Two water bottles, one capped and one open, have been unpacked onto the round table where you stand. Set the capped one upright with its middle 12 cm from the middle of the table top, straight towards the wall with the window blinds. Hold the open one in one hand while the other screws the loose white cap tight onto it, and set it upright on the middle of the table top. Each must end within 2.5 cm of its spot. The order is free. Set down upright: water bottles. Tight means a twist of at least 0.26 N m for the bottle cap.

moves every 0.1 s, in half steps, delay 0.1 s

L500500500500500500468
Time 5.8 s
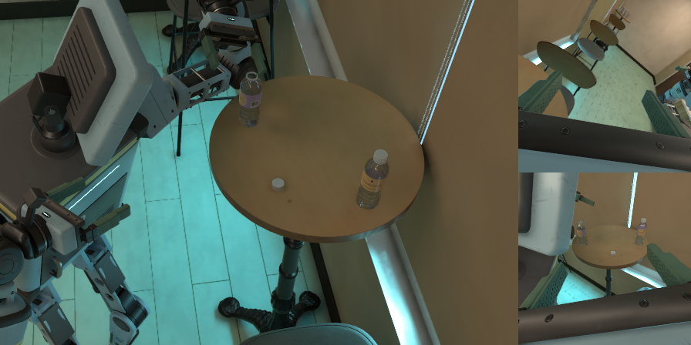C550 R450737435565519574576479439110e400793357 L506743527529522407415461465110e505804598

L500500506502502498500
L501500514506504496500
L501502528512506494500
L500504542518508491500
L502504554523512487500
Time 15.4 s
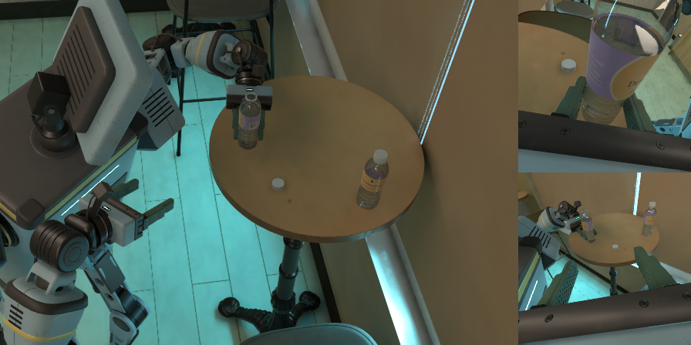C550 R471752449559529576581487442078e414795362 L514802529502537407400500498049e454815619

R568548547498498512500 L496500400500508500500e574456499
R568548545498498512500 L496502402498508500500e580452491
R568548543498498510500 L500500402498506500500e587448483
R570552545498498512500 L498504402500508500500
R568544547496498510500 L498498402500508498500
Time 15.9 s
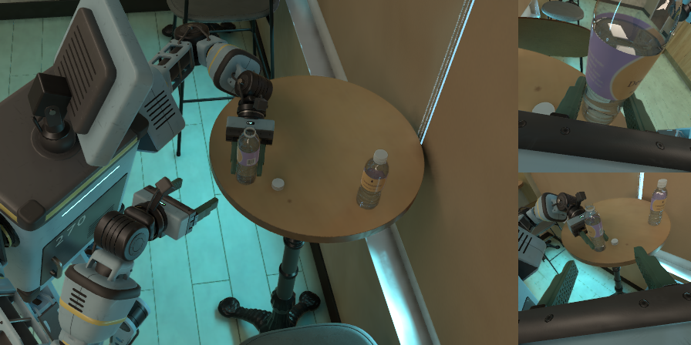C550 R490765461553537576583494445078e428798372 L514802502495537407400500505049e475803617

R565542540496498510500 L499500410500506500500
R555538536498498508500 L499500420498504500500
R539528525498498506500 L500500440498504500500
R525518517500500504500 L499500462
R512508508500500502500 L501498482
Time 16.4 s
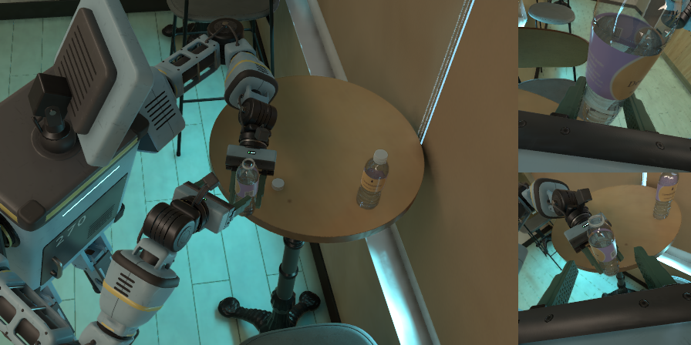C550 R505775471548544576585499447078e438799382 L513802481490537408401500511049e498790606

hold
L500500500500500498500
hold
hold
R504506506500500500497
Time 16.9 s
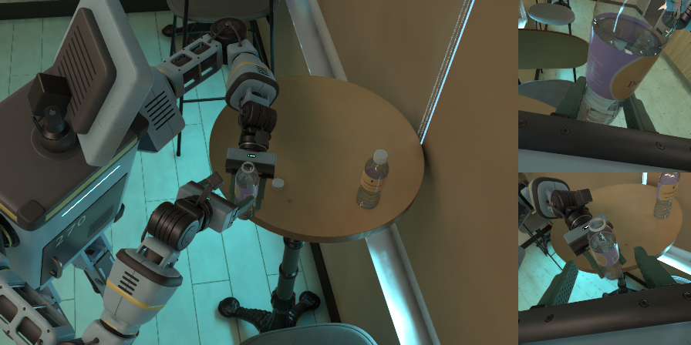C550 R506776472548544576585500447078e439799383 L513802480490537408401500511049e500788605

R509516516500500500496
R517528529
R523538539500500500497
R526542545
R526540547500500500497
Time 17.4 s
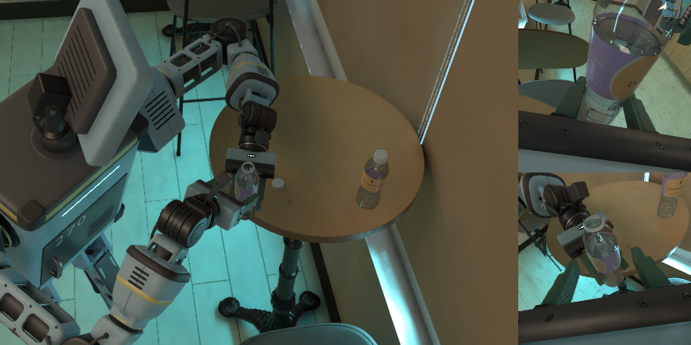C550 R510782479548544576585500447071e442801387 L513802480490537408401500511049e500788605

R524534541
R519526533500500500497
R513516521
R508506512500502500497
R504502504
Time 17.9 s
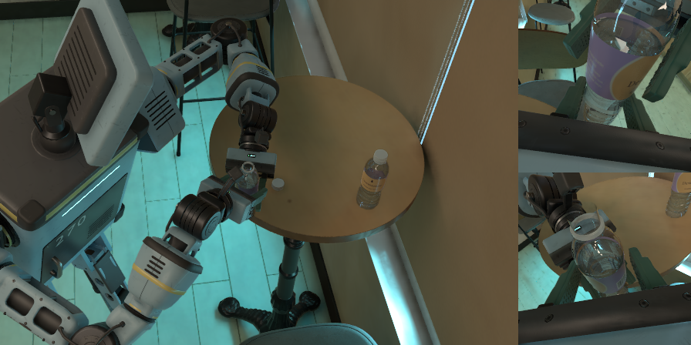C550 R515790488548544576585500447062e446804394 L513802480490537408401500511049e500788605

R500502500500500500497
hold
R500500500500500500497
hold
R500500500500500500497
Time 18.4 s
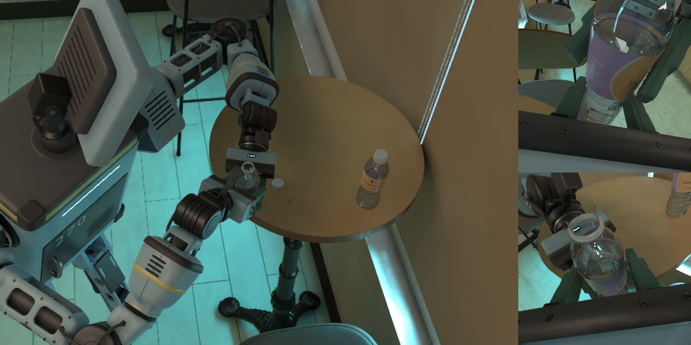C550 R516790488548544576584500446056e446805394 L513802480490537408401500511049e500788605

hold
R500500500500500500497
hold
R500500500500500500497
hold
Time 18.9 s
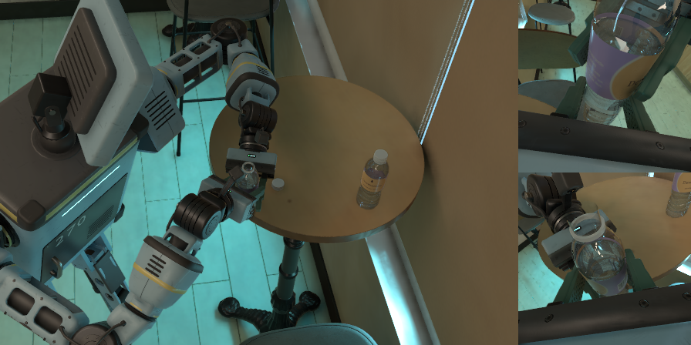C550 R516790488548544576584500446049e446805394 L513802480490537408401500511049e500788605

hold
hold
hold
hold
L500498500500500500530
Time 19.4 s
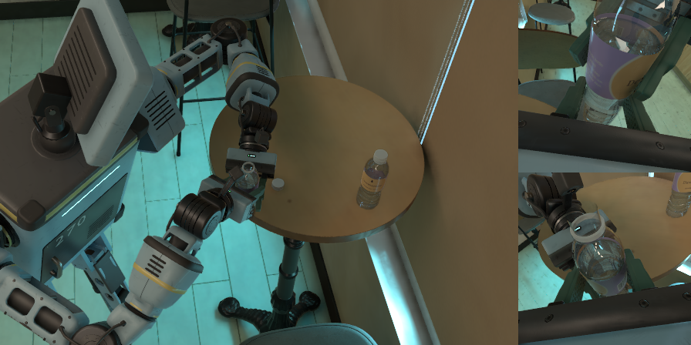C550 R515790488548544576584500446049e446805394 L513802480490537408401500511049e500788605

hold
hold
hold
hold
hold
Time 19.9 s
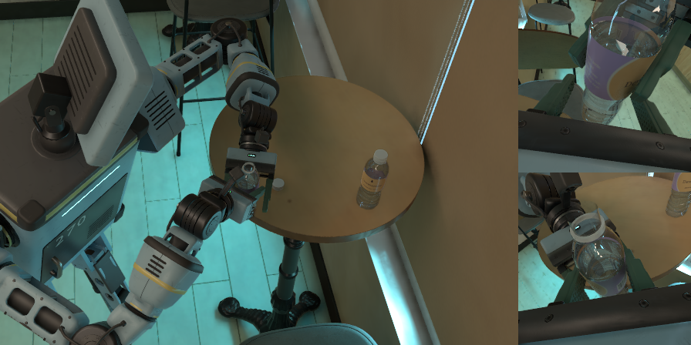C550 R516790488548544576584500446049e446805394 L513802480490537408401500511079e500788604

L500498506
L501494514
L503484530
L506474546
L514470555500498500500
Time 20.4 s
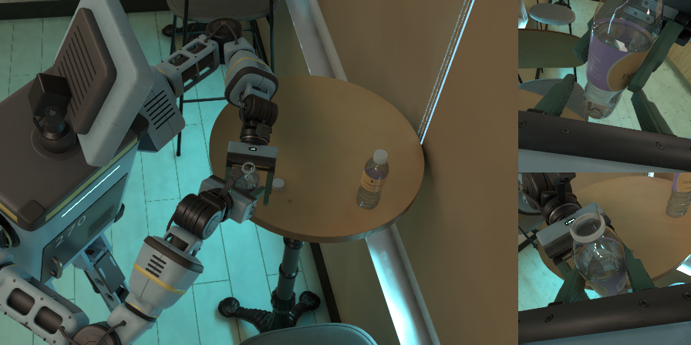C550 R516790488548544576584500446049e446805395 L514800484490537408401500511079e497790607

L526470553502494500500
R500498498 L546472544504488502500
L569478529506480502500
L583484519506472502500
L587484515506468502500
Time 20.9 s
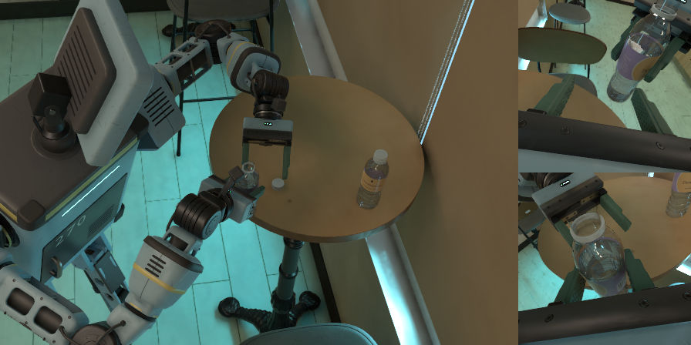C550 R516790488548544576584500446049e446805394 L526792496500540408400499499079e491794611

L585482517508466502500
L577478519508466502500
L571478521508466502500
L569478521508466500500
L569480521508466500500
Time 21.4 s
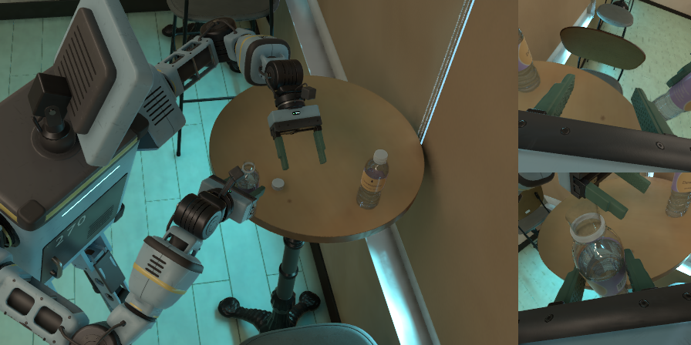C550 R516790488548544576584500446049e446805394 L548787501527546416405497468079e495791609

L567480521508466502500
L565482520508466502500
L565482518508466502500
L563484518508466502500
L559486518506468500500
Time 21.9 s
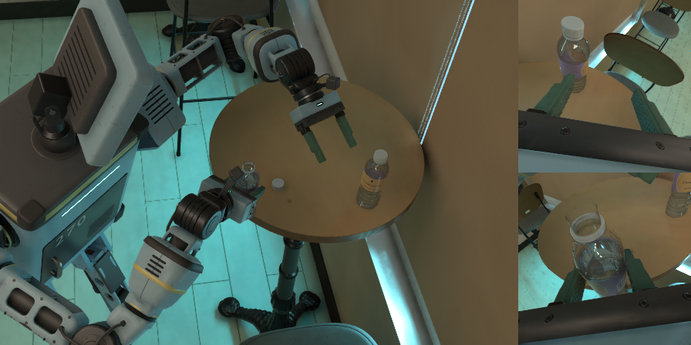C550 R516790488548544576584500446049e446805394 L566782507551553432421498439079e500785604

L548488514506476500500
L532492509504484500500
L518494507502490500500
hold
L500500500
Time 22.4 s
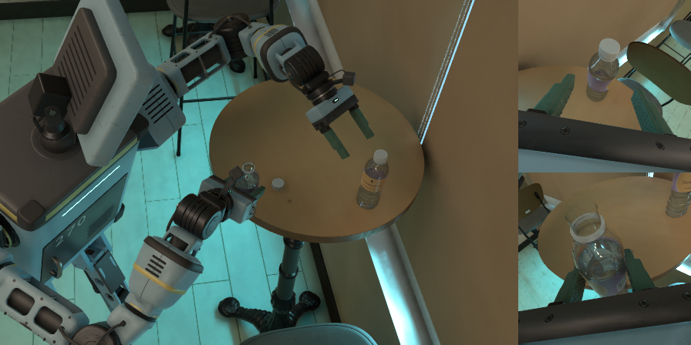C550 R516790488548544576584500446049e446805394 L576779510561556444432500426079e504780600

hold
hold
L504508494500500500497
L512516488500500500496
L525528481500500500497
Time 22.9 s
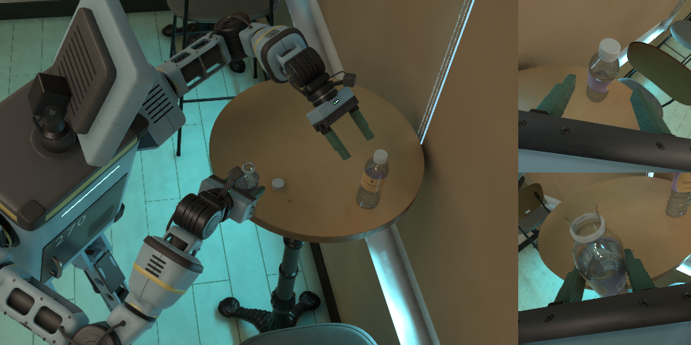C550 R516790488548544576584500446049e446805394 L577780509561556444432500426075e505780600

Re500500502 L533536473e521500479
L537544467500500500497
L537544465
L533536471500500500497
L525528479
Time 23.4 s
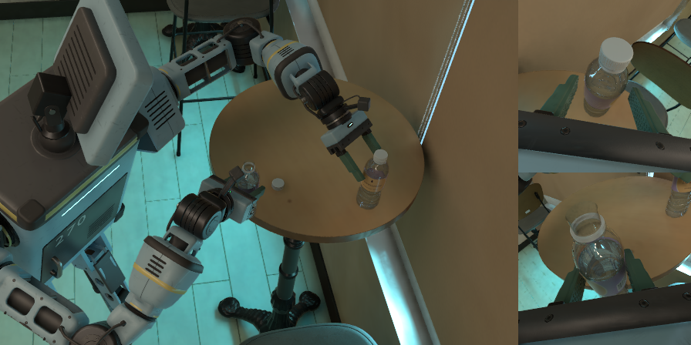C550 R516790488548544576584500446049e446805395 L586791501561556444432500426067e510779594

L517516487500500500497
L508510492
L504502496500500498497
L502500498
L500500500500500500497
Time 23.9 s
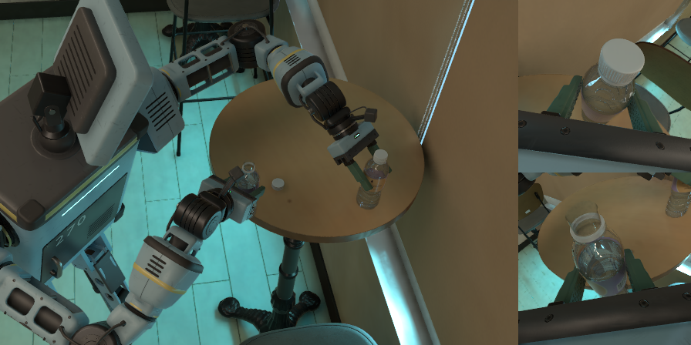C550 R516790488548544576584500446049e446805395 L589794498561556444432500426061e512778591

hold
L500500502500500500497
hold
L498498500500500500497
hold
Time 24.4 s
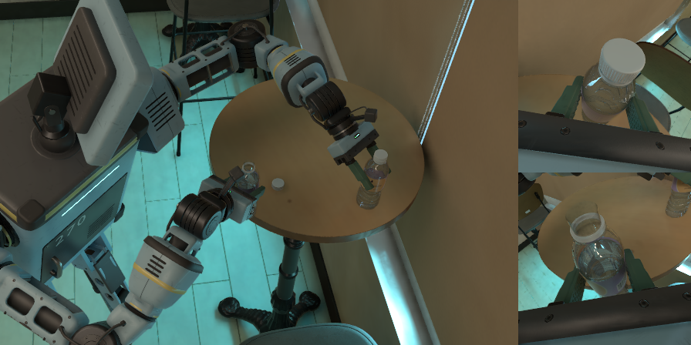C550 R516790488548544576584500446049e446805395 L589794498561556444432500426053e512778591

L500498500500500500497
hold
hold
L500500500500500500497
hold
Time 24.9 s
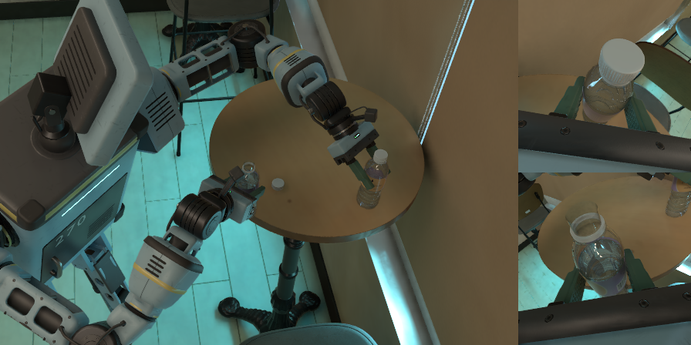C550 R516790488548544576584500446049e446805395 L589794498561556444432500426050e512778591

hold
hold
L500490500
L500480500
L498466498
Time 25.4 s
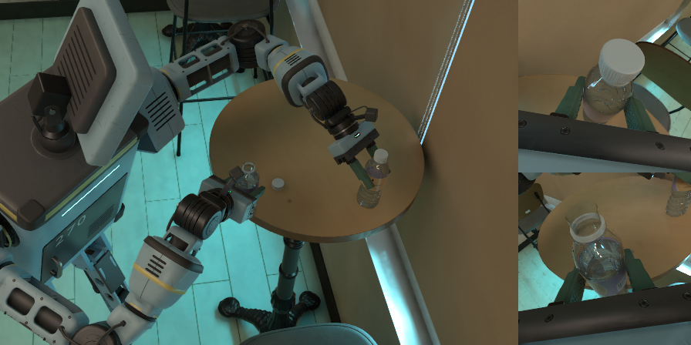C550 R516790488548544576584500446049e446805395 L590793498561556444432500426049e513778591

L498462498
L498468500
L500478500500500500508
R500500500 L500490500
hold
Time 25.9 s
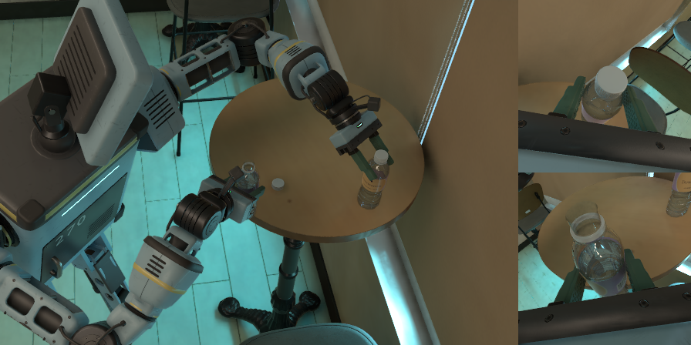C550 R516790488548544576584500446049e446805395 L589785498561556444432500426052e513775589

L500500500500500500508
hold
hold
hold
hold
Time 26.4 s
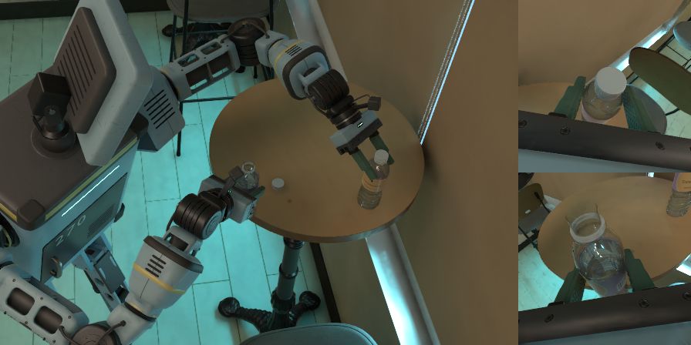C550 R516790488548544576584500446049e446805395 L589785498561556444432500426051e513775589

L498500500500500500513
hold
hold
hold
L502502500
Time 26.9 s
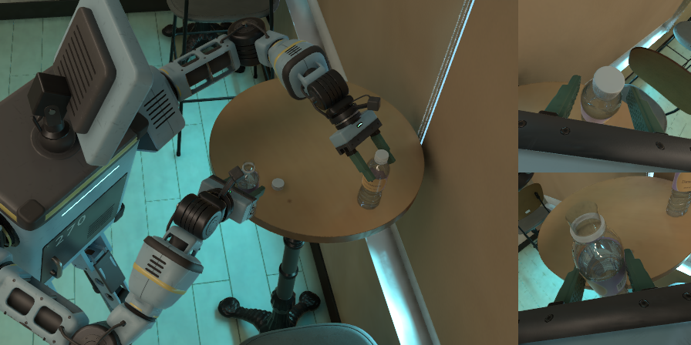C550 R516790488548544576584500446049e446805395 L589785498561556444432500426063e513775589

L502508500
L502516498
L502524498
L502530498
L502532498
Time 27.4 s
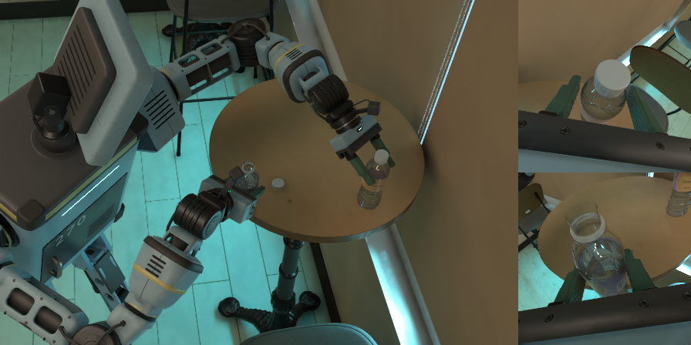C550 R516790488548544576584500446049e446805395 L590789498561556444432500426063e513776589

L502526498500500500497
L500518498
L500510500
L500504500500500500497
hold
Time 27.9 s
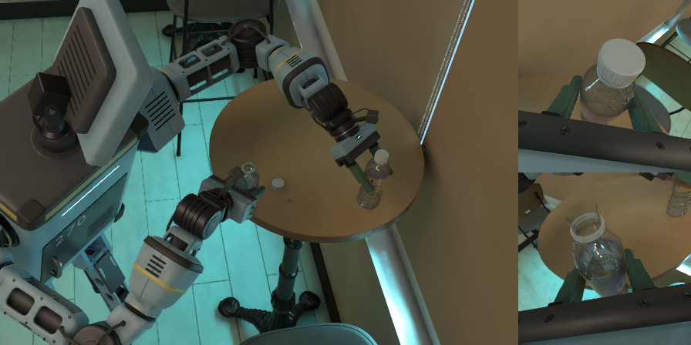C550 R516790488548544576584500446049e446805395 L590795498561556444432500426057e513777590

L500500500500500500497
hold
L500500500500500500497
hold
L500500500500500500497
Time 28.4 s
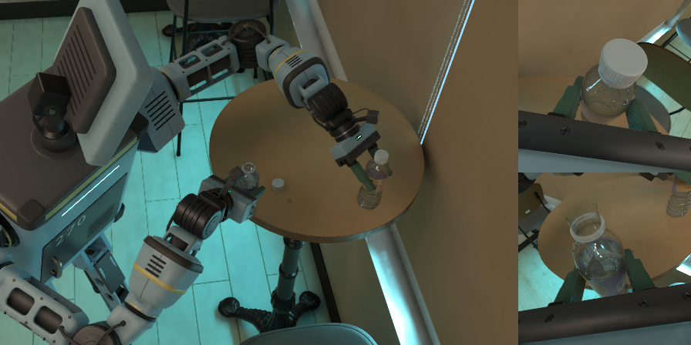C550 R516790488548544576584500446049e446805395 L590795498561556444433500426052e513777590

hold
L498500500500500500497
hold
hold
hold
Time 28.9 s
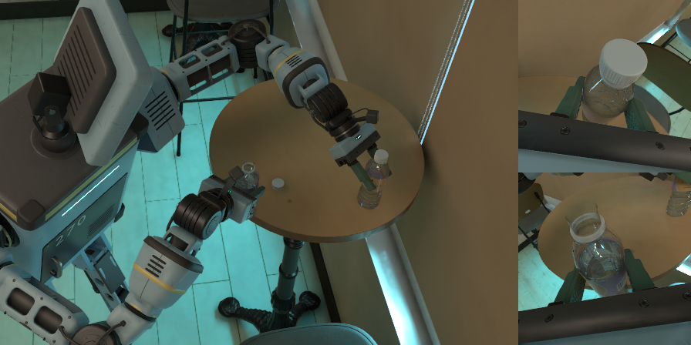C550 R516790488548544576584500446049e446805395 L590795498561556444433500426049e513777590

L500492498500500500497
L500482498
L500466500
L500460500
L500464500
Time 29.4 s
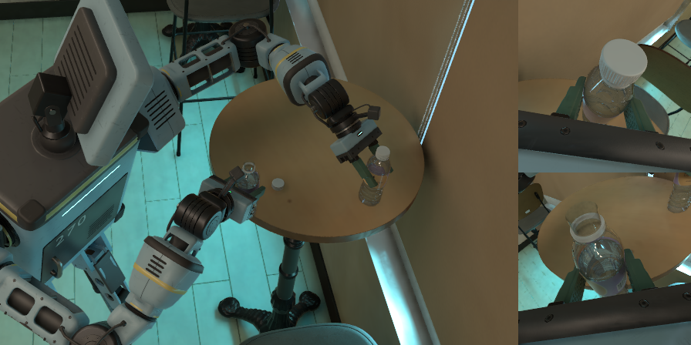C550 R516790488548544576584500446049e446805395 L590790497561556444432500426048e513776589

L500474500
L498486500
hold
hold
hold
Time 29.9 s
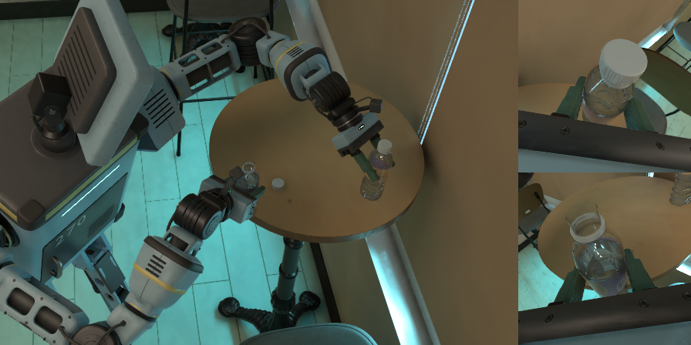C550 R516790488548544576584500446049e446805395 L590786497561556444432500426048e513774589

L501498516500496500500
L501498534500490500500
L502500560500484500500
L503502582500480500500
L502502600500474500500
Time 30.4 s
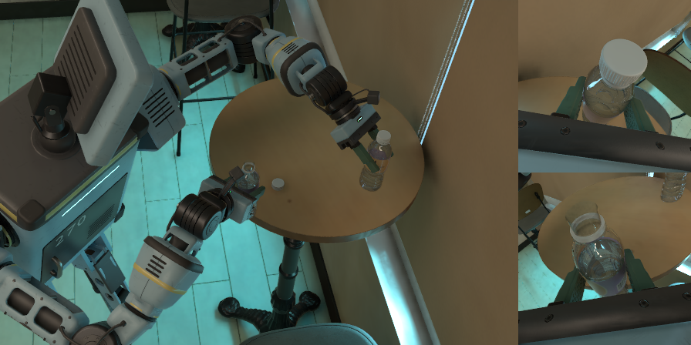C550 R516790488548544576584500446049e446805395 L591786507566556450439500420048e511776592

L502500608500472498500
L504502612500472500500
L504504610500472500500
L502506598500474500500
L503512582500478500500
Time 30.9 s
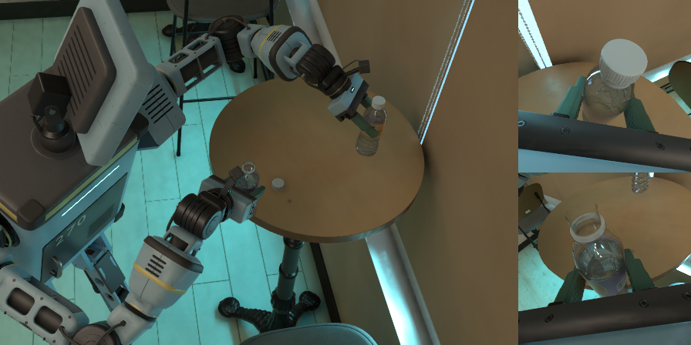C550 R516790488548544576584500446049e446805395 L592788537577556468462500408048e501785604

L502518556500484500500
L499524534502490500500
L499522514
L500518504
L498512500
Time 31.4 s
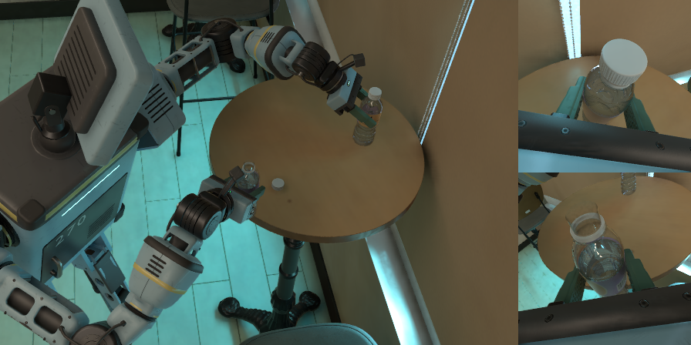C550 R516790488548544576584500446049e446805395 L592793548579556477472500404048e495791608

L498506500
hold
hold
L498500498
L500502498500500500530
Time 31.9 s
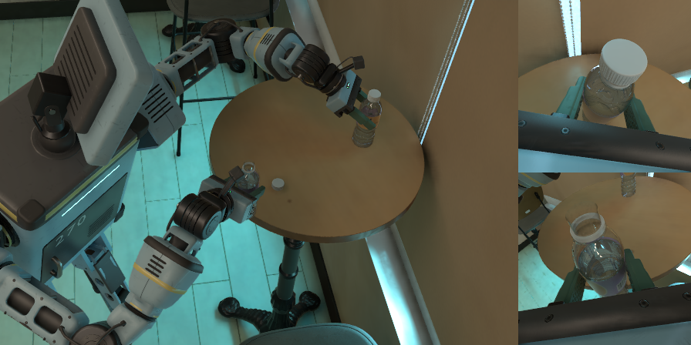C550 R516790488548544576584500446049e446805395 L592795548579556477472500404048e495791608

L500502500
hold
hold
hold
hold
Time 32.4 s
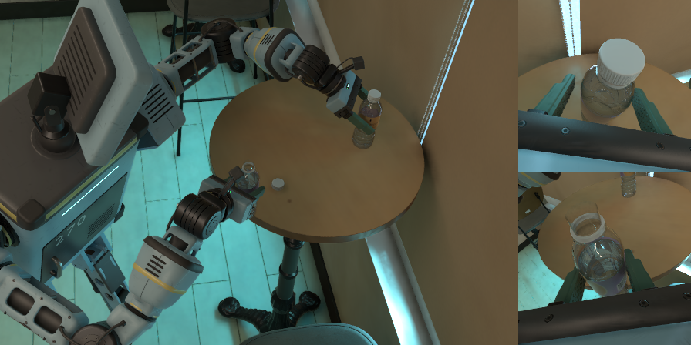C550 R516790488548544576584500446049e446805395 L592795548579556477472500404078e495791608

L498498500
L490494502e494500506
L480488505e488502512
L462478511e481510513
L447474514e475516517
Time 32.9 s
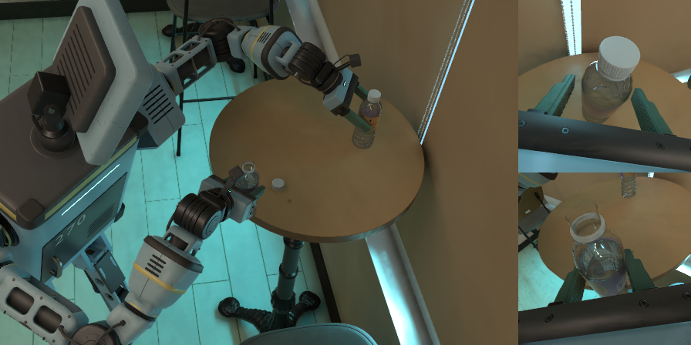C550 R516790488548544576584500446049e446804395 L589793549579556477472500404078e493791609

L440472510500500504500
L438478500502500510497
L441494482505500518500
L445510466507498526500
L448518452509498530500
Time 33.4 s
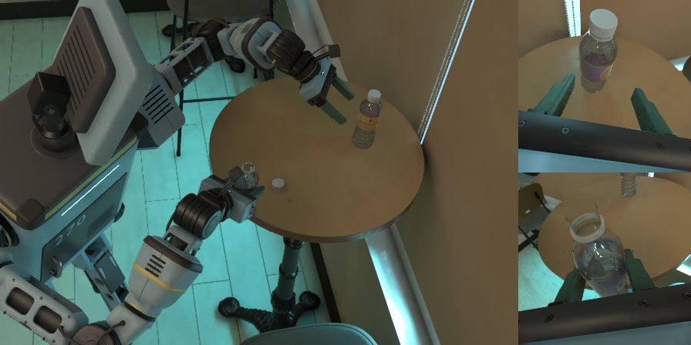C550 R515790488548544576584500446049e446805395 L573789548574564478472500404078e490794612

L446524446509498532500
L446528446511498534500
L446528446511500536497
L446526446509500536500
L446524448509498534497
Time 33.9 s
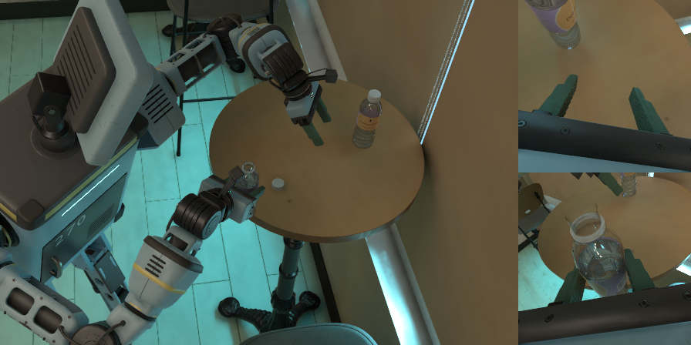C550 R516790488548544576584500446049e446805395 L558796533550585486473500404072e500784604

L444524448509498534500
L444524448509498534497e540468453
L446524446509500534500e538472451
L446524446509500534497e536474449
L450518452509498532500
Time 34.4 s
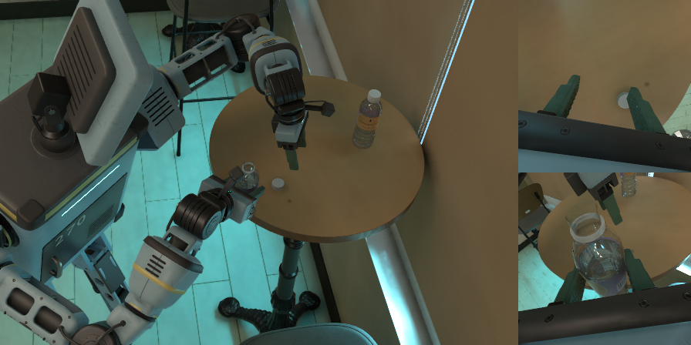C550 R516790488548544576584500446049e446805395 L543802518520598494474500403063e510775592

L454518458507498528497
L467512469505500520500
L479508479503500514497
L488504490
L496502498500500502497
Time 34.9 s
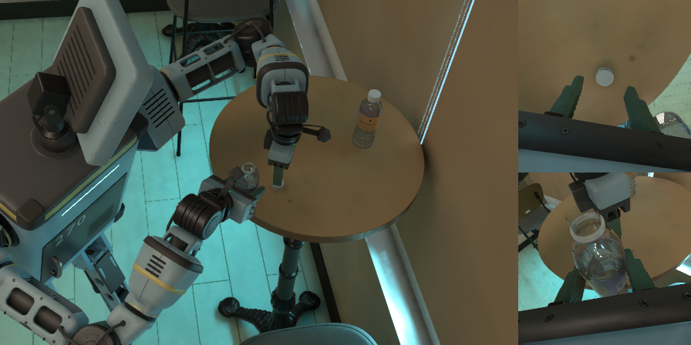C550 R516790488548544576584500446049e446805395 L534806510500600500475500403057e516770582

L500500500
L500498500500500500497
L500500500500500500496
L500508500
L500520502
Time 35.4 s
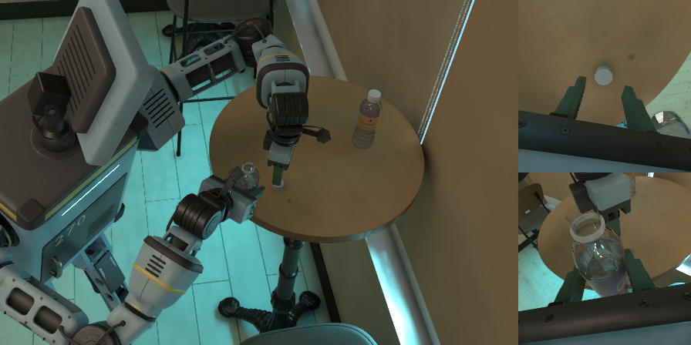C550 R516790488548544576584500446049e446805395 L534806509500600500475500403050e517769582

L500530502
L500536502
L500534502
L500526502
L500518500
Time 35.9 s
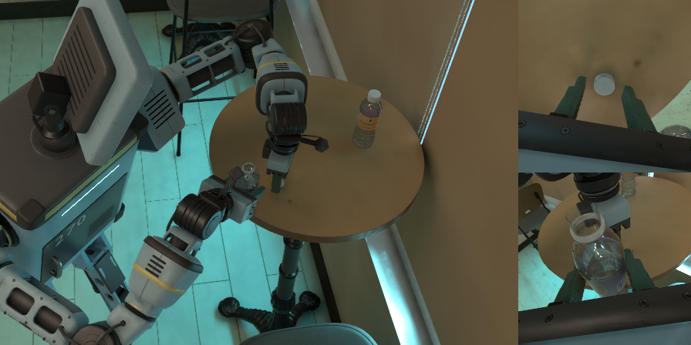C550 R516790488548544576584500446049e446805395 L534814510500600500475500403050e516772583

L500514500
hold
hold
L500498500500500500476
hold
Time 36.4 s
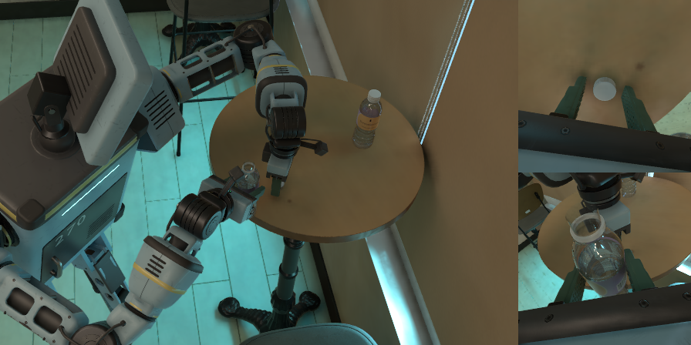C550 R516790488548544576584500446049e446805395 L534817510500600500475500403049e516773584

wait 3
L500500500500500500497
hold
hold
L500490500500498500500
L500478500500496500500
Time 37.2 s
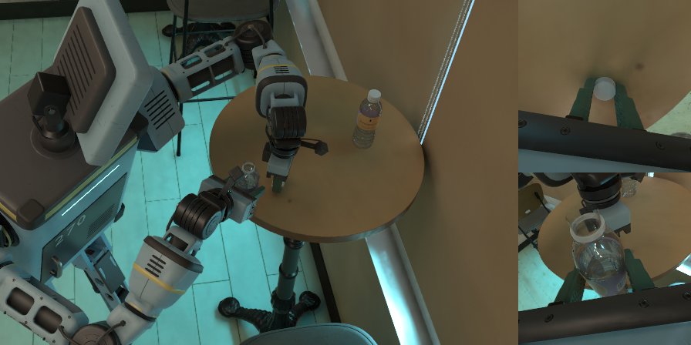C550 R516790488548544576584500446049e446805395 L534817510500600500475500403029e516773583

L498458498500488498500
L498442496500482498500
L498426496500476500500
L496420494500470500500
L496416494500466500500
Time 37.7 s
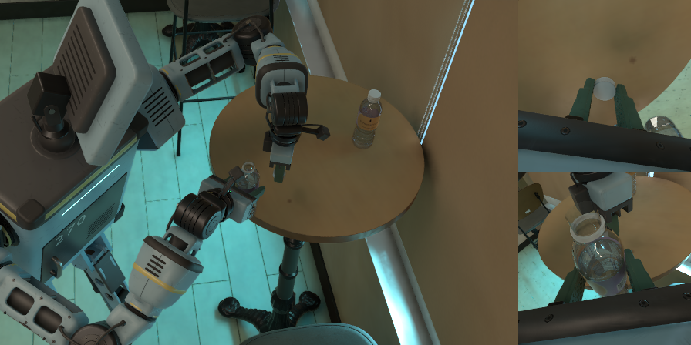C550 R516790488548544576584500446049e446805395 L533804509500600500488500401029e516767582

L496414492500464500500e489446484
L496414492500464500500e479430481
L494416494502464500500e471424483
L494416494502464500500e471430481
L494418490500464500500
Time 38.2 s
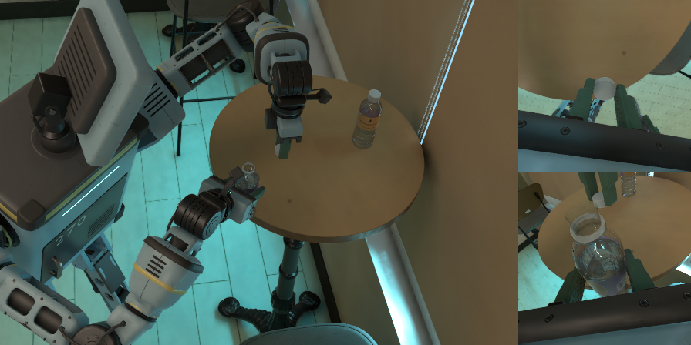C550 R516790488548544576584500446049e446805395 L532781507500600500521500402029e512751577

L487432481500466500500
L479446469500466500500
L466462455500464498500
L456478442500464498500
L450490436500466500500e488466456
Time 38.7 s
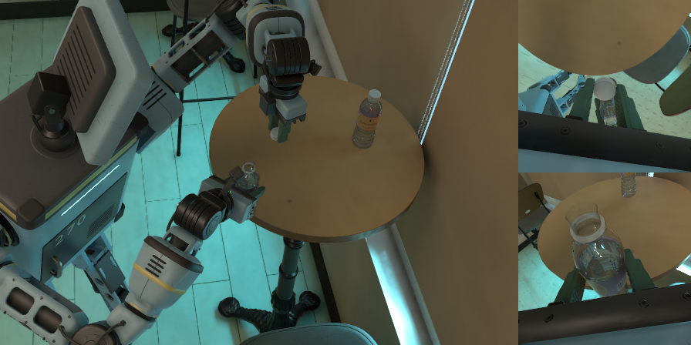C550 R516790488548544576584500446049e446805395 L527764501500600500553500415029e506737569

L450494434500466500500e488468454
L454494438500468500500e484470455
L458494446500470500500e482470459
L467498461500478500500e487480469
L479496473498486500500
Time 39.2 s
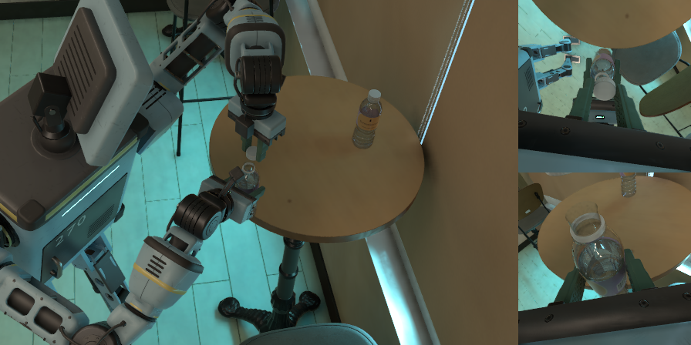C550 R516790488548544576584500446049e446805395 L514762484500600501576500435029e502728556

L490500488
hold
hold
hold
hold
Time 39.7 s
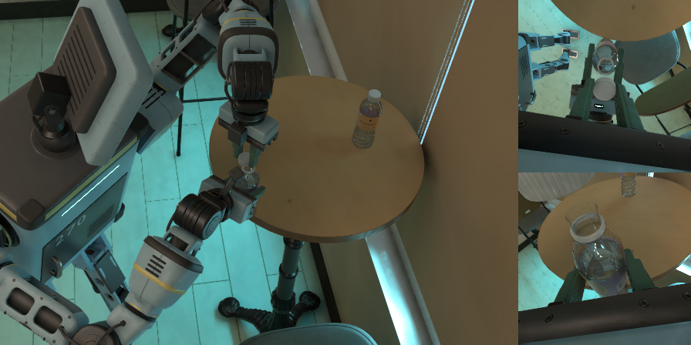C550 R516790488548544576584500446049e446805395 L511761480500600500580500440029e501726553

L502504502
L504506504
L504508506
L504508508
L504506508
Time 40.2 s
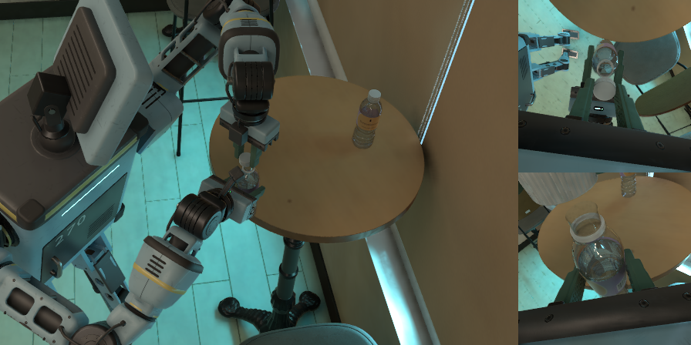C550 R516790488548544576584500446049e446805395 L512762481500600500580500440029e501727554

L504506506
L504508506
L504508506
L504508506
L502508506
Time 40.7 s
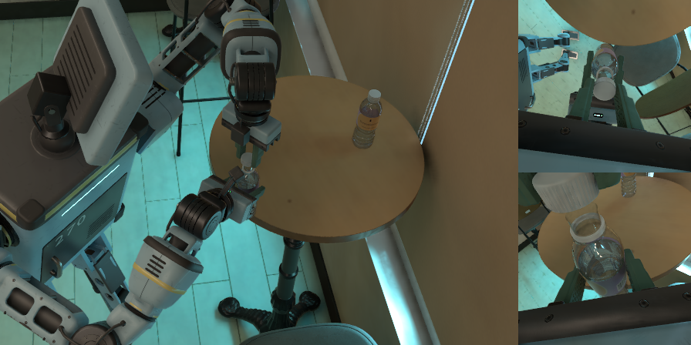C550 R516790488548544576584500446049e446805395 L513764483500600500580500440029e502728556

L502506506
L502506504
L500506502
L498506500
L500506500
